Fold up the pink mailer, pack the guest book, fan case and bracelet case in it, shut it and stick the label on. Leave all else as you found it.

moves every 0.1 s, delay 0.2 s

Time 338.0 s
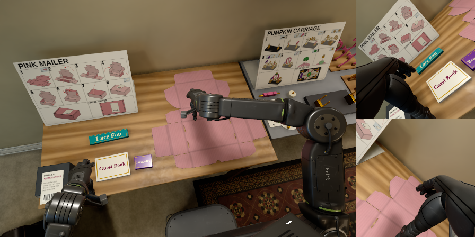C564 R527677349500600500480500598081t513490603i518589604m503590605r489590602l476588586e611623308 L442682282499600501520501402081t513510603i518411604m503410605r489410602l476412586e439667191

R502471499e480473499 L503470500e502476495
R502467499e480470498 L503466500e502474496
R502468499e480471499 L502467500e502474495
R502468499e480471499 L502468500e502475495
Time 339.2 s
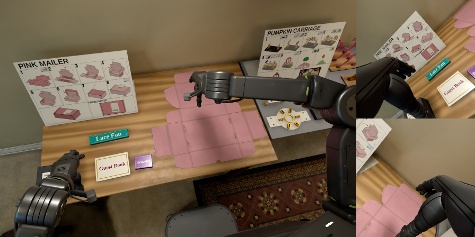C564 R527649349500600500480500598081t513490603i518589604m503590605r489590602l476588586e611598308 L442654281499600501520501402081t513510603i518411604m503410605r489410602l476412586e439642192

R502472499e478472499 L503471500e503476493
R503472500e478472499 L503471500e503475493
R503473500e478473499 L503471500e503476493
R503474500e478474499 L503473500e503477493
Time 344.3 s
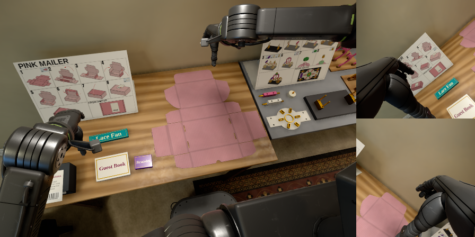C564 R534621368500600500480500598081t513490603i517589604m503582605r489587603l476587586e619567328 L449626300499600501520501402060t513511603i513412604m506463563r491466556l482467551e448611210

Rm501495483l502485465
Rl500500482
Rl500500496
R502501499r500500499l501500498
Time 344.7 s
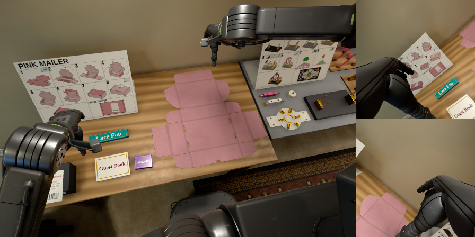C564 R534621368500600500480500598061t513489603i513589604m505537564r491534558l482532556e619567328 L449626300499600501520501402060t513511603i513412604m506463563r491467555l482467550e448611210

R501503497498500501500
R497507492494500504500
R493513485488499507500e477508503
R487518477482499512500e478512505
R481521469475500516500e478515506
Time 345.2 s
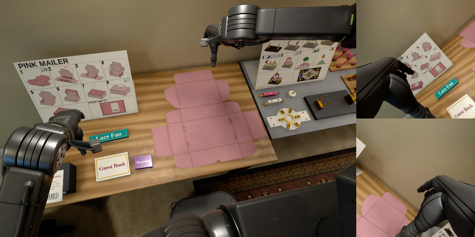C564 R534621367499600498480502598061t513489603i513589604m505536563r491534556l482532551e619567328 L449626300499600501520501402060t513511603i513412604m506463563r491467555l482467550e448611210

R475521461468501520500e479520508
R470518454462503525500e480524509
R465511450457505529500e481529510
R461501449451508533500e483532510
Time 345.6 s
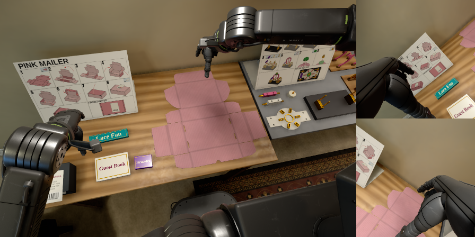C564 R528627358485595474478522595061t513489603i513589604m505536563r491534556l482532550e620571330 L449626300499600501520501402060t513511603i513412604m506463563r491467555l482467550e448611210

R459488453446512536500e483538511
R460475463442517539500e486539510
R463463479438523539500e486543509
R469457500434528539500e488545507
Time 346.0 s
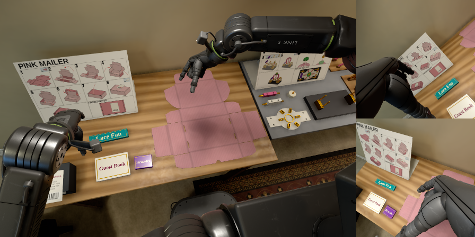C564 R515628340456562435471559576061t513489603i513589604m505536563r491534556l482532550e621581333 L449626300499600501520501402060t513511603i513412604m506463563r491467555l482467550e448611211

R477456523431533537500e486547506
R488464547428538533500e488550504
R500479567425542528500e491551501
R513502582422543523500e490552499
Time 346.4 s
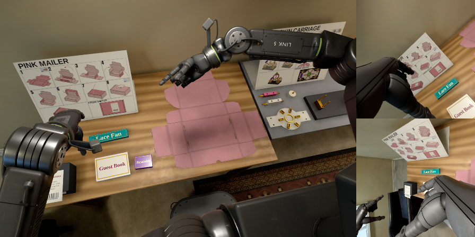C564 R502613336426489433457584534061t513489603i513589604m505536563r491534556l482532550e623594336 L449626300499600501520501402060t513511603i513412604m506463563r491467555l482467550e448611211

R524528589420544517500e492550496
R534556588418542512500e492549494
R543582580417541506500e494547492
R554604569416539502500e497546489
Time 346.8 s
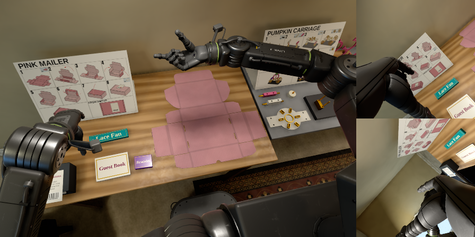C564 R502608361420440503440579486061t513489603i513589604m505536563r491534556l482532550e627611336 L449626300499600501520501402060t513511603i513412604m506463563r491467555l482467550e448611210

R565621556416538498500e500544487
R579633542415536496500e503542485
R593638525415535494500e507540483
R604633508417534494500e510537482
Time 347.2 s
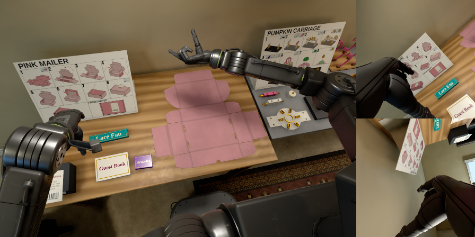C564 R517636389441478577425549456061t513489603i513589604m505536563r491534556l482532550e631624332 L449626301499600501520501402060t513511603i513412604m506463563r491467555l482467550e448611210

R610621490419532495500e513532482
R609603476424530497500
R603582467431526500500
R590560463440523503500
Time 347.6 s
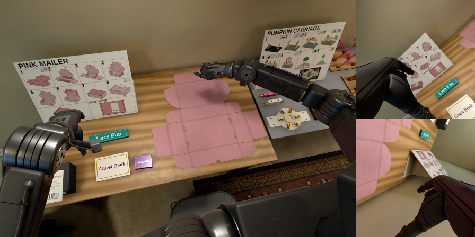C564 R548681395474558577410515458061t513489603i513589604m505536563r491534556l482532550e639637326 L449626301499600501520501402060t513511603i513412604m506463563r491467555l482467550e448611210

R575541465449519505500
R559527470460515505500
R544517477470511504500
R529510484480508503500
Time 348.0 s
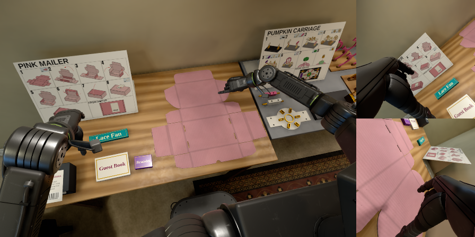C564 R578705383488596527402493481061t513489603i513589604m505536563r491534556l482532550e647642320 L449626301499600501520501402060t513511603i513412604m506463563r491467555l482467550e448611210

R517505492
hold
R504502499498501500500
hold
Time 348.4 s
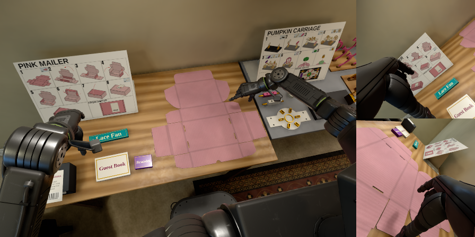C564 R589709377486599502401486493061t513489603i513589604m505536563r491534556l482532550e650643318 L449626300499600501520501402060t513511603i513412604m506463563r491467555l482467550e448611210

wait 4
R502502501
R502503501
hold
R502502501
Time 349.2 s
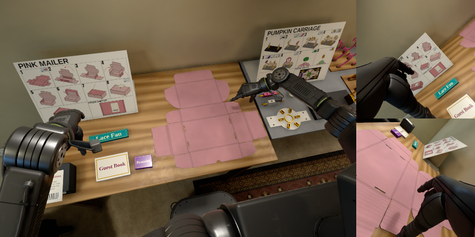C564 R590709376486599499401486495061t513489603i513589604m505536563r491534556l482532550e650643318 L449626301499600501520501402060t513511603i513412604m506463563r491467555l482467550e448611210

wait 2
Rt500504501i500492501 L501522504501504494500t500496501i500504501e506516491
Rt500508501i500486494 L499544509501509488500t500492501i500509498e507524491
Rt500511497i500485489 L498563513501513483500t500489497i500512491e508531493
Rt500512491i500490488 L498570514501515482500t500488491i500510489e506527499
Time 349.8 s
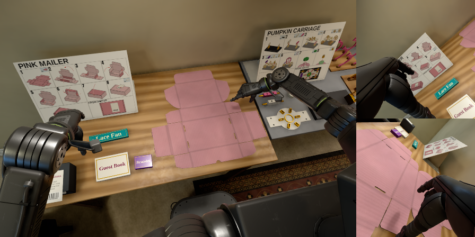C564 R591709376486599499401486495060t513490603i513588604m505536563r491534556l482532550e650643318 L449626301499600501520501402060t513510603i513413604m506463563r491467555l482467550e448611210

R501502501t500512487i500497494 L499571515502515481500t500488487i500506490e504525506
Rt500508494i500498499 L501569515502515482500t500495493i500503494e501519511
Rt500509501i501490497m500500498r500500498l500500498 L506563516502514483500t499497494e496508518
Rt500500498i500500499m500501500r501500500l500501500 L511557516502514485500t499497500i500503500m500500499
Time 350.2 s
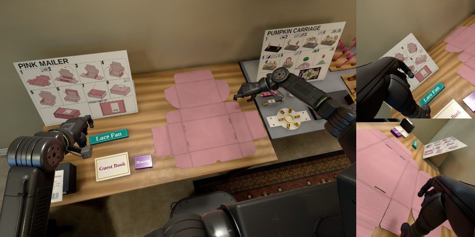C564 R591709376486599500401486495036t513504599i513570593m505536563r491534556l482532550e650643318 L449644304517599501507500400038t513496599i513428596m506463563r491467555l482467550e449619210

Rt500502498i501497498m500500499r500500499l500501500 L519550519503514489500t500500499i500500499m500501500
Rt499497495i500505500m500500501r500500501l500500501 L526545520505514493500t500500499
L531540523506514496500i500499499e492498536
Ri499503500 L535538524507514497500e499520535
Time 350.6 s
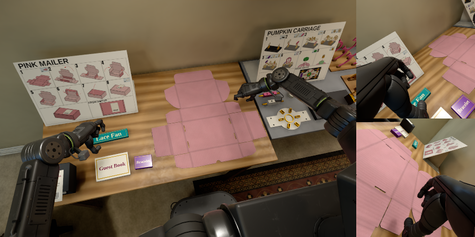C564 R591709376486599500401486495028t513511593i513566591m505537562r492534555l482533550e650643318 L451666311537593498488503401030t512490593i513432592m506463562r491467555l482467550e447620216

L539537527507515497500
L546538531507517496500m500499500
L552540534507518495500
L554541536507519495500
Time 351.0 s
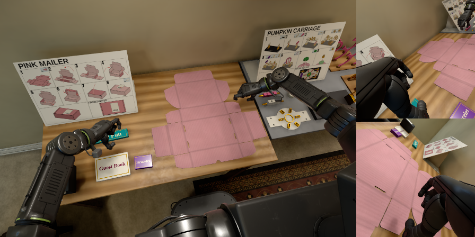C564 R591709376486599499401486495031t512509591i513569591m505537562r492534556l482533550e650643318 L461679318541591498473510404031t513491591i513431591m506464563r491467555l482467550e445621227

L554540537508519496500
L553539537508519496500
L548534535508519499500
L542528531508519504500
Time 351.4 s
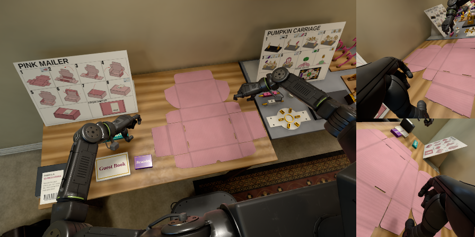C564 R591709376486599500401486495031t512509591i513569591m505537562r492534556l482533550e650643318 L474690328545589497458518411032t513491591i513431591m506463562r491467555l482467550e454643240

L535521528509519509500
L531516526510519512500
L529514525511519513500
L528513525511519513500
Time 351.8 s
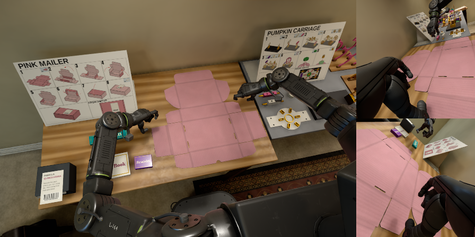C564 R591709377486599499401486495031t512509591i513569591m505537562r492534556l482533550e650643318 L489702341543590495438525426032t513491591i513431591m506463563r491467555l482467550e464654256

L527513526511519513500
L527512526511519513500
L527513526510519513500
L527513525510519514500
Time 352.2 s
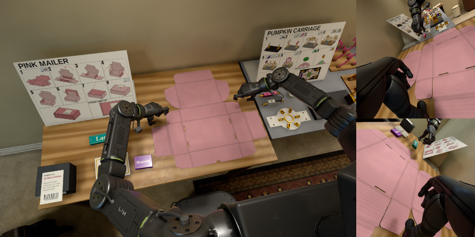C564 R591709376486599500401486495031t512509591i513569591m505537562r492534556l482533550e650643318 L496706349531595497422524441032t513491591i513431591m506463563r491467555l482467550e471655268

L523510520509515511500
L515506512506510507500
hold
hold
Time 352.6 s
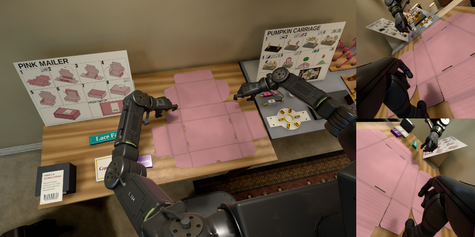C564 R591709377486599499401486495031t512509591i513569591m505537562r492534556l482533550e650643318 L504711359516599503408516464032t513491591i513431591m506463563r491467555l482467550e480653280

hold
hold
B501499500
B505493499
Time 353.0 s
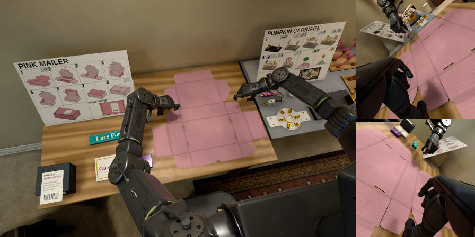C564 R591709376486599499401486495031t512509591i513569591m505537562r492534556l482533550e650643318 L506712360513599505406514468032t513491591i513431591m506463563r491467555l482467550e481653282

B510486498
L503500500 B511484498
B507490499
hold
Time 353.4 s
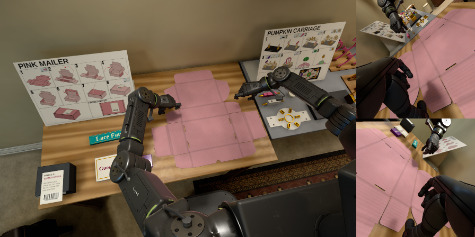C564 R592709377486599500401486495031t512509591i513569591m505537562r492534556l482533550e652643320 L507711361514599505406515468032t513491591i513431591m506463563r491467555l482467550e484653285

hold
hold
R501501499
hold
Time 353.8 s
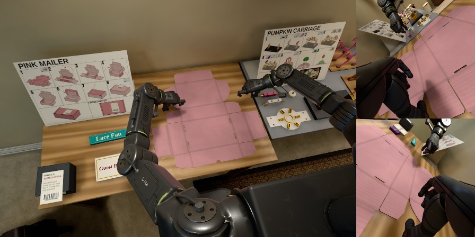C564 R596709381486599499401486496031t512509591i513569591m505537562r492534556l482533550e655643322 L511712365513599505406514468032t513491591i513431591m506463563r491467555l482467550e486653287

hold
hold
hold
hold
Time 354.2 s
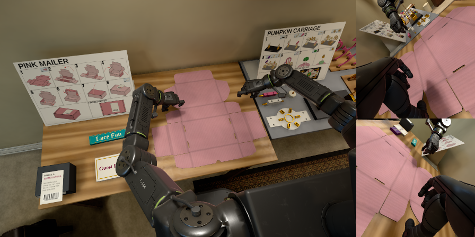C564 R596709381486599499401486495031t512509591i513569591m505537562r492534556l482533550e655643322 L511712365513599505406514468032t513491591i513431591m506463563r491467555l482467550e486653287

hold
hold
hold
R497517497 L497513494
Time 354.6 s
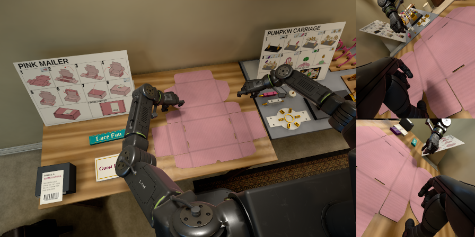C564 R595709381486599500401486495031t512509591i513569591m505537562r492534556l482533550e655643322 L510711365514599505406514468032t513491591i513431591m506463563r491467555l482467550e486653287

R493533494 L493527490
R490548491500499500500 L489539486500499500500
R489551492 L488541485
R492544494 L491535488
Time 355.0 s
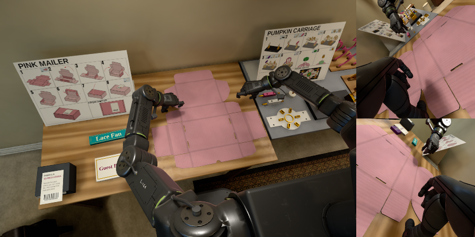C564 R595713380486599499401486496031t512509591i513569591m505537562r492534556l482533550e653645322 L510714364514599505406514468032t513491591i513431591m506463563r491467555l482467550e486654287

R496532497 L496526492
R499523500 L500518495
R501517501 L502513497
R501512501
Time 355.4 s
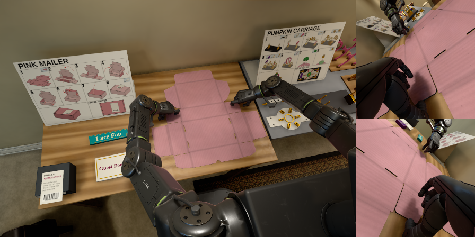C564 R592726378486599499401486495031t512509591i513569591m505537562r492534556l482533550e641650322 L506726361514599505407515467032t513491591i513431591m506463563r491467555l482467550e490656287

L502504497499500501500
Rt501499500
hold
Lt501501500
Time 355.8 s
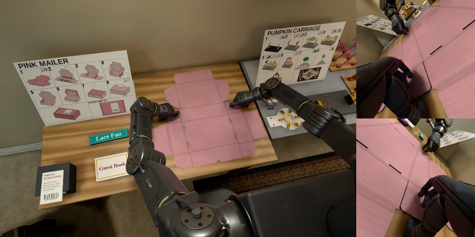C564 R592729378486599500401486495030t512510591i513569591m505537562r492534556l482533550e636651322 L506729360514599506407515467031t512490591i513431591m506463563r491467555l482467550e492655290

hold
R498507501 L504503498
R495506500t501498501 L508502498
R491504499 L512501499
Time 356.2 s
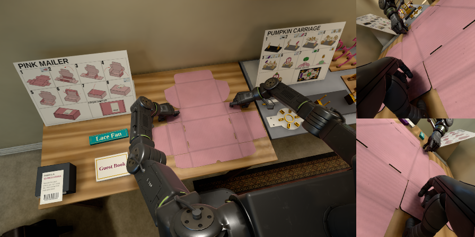C564 R592729378487599500401487495030t512510590i513569591m505537562r492534556l482533550e636651323 L506729361513599505406514467031t513490591i513431591m506463563r491467555l482467550e493655290

R488504498 L515500499
R490503498t501499500 L513500499
L509500498
R496499499 L506496498
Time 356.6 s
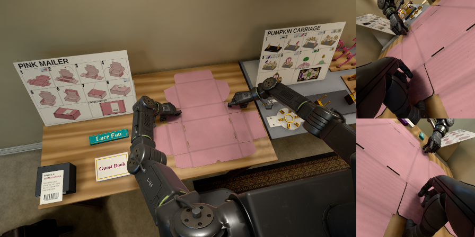C564 R589729377487599500401487495032t513509591i513569591m505537562r492534556l482533550e637651322 L509729361513599504407513467032t512491591i513431591m506463563r491467555l482467550e493655290

R497491499 L505488499
R495483499t502502500 L507480499
R494476498t501503499e521491501 L509474499501500500500
R491475496t501504499e518489503 L513473499t501497499
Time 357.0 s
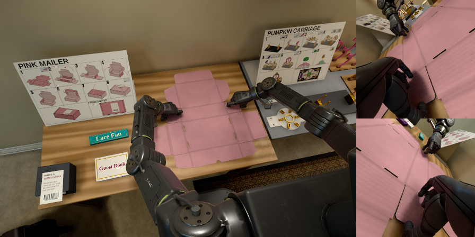C564 R588727377487599500401487494034t513506592i513569591m505537562r492534556l482533550e639651322 L510727362513599504407514467034t513493591i513431591m506463563r491467555l482467550e492656289

R487475496t500505498 L516474500t501496499
R483478496t501505498 L519476501
R480481496t501506498 L522479502t501495498
R477484496499501504500 L525482503500499497500
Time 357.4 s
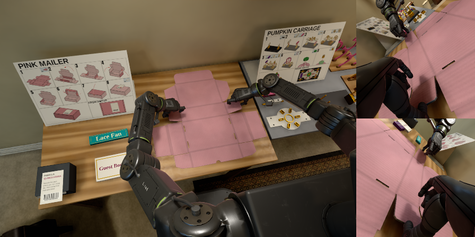C564 R586719377487599500401487495033t513507592i513569591m505537562r492534556l482533550e646649321 L512719362512599505406513467034t513493592i513431591m506463563r491467555l482467550e488656285

R474488496499504508500 L527486505502496493500t501495499
R471493497499507513500t500504499 L529492506503493488500
R469500497500511517500 L532498507505489485500e504512488
R469506498501514519500t499500499 L532504508506486483500t501500500
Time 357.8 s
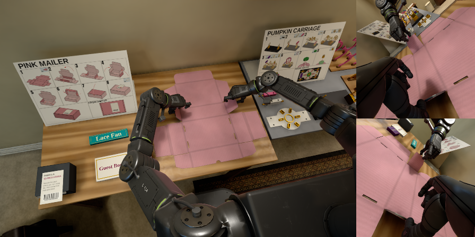C564 R579712376484599500401484497029t514511590i513569591m505537562r492534556l482533550e649647322 L519712363515599507408517465029t513489590i513431591m506463563r491467555l482467550e488656285

R472510499502516519500t499498500 L530508508507484483500t500502500
R475513500502517518500t498495501 L527512508508482484500t500505501
R476511500503518518500t499495501 L525511507509481484500t499506501
R480510497504519517500 L523509504510481485500t499504500
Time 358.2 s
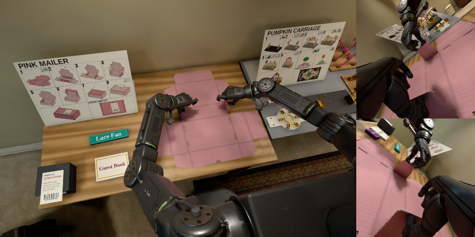C564 R570712374468595504406468508026t513514590i513569591m505537562r492534556l482533550e648652318 L527711366528595515416532456026t514485590i513431591m506463563r491467555l482467550e491660282

R483513496506519517500t499497500 L520511502511481486500t499503500
R485518497506518516500t500498500 L518517502510482488500
R487526499506516514500 L515524503510484490500
R490526499504513510500 L512525502507488492500
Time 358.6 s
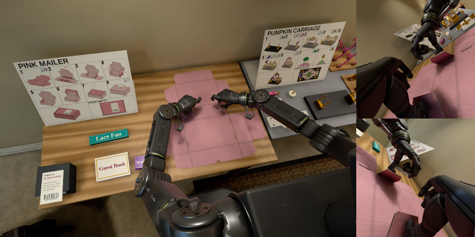C564 R561715375451586516419448526031t512509591i513569591m505537562r492534556l482533550e645661309 L535715369539585534435552444032t512491591i513431591m506463563r491467555l482467550e497668275

R494520499 L508518501
L505509499502496498500
hold
Lt500499499
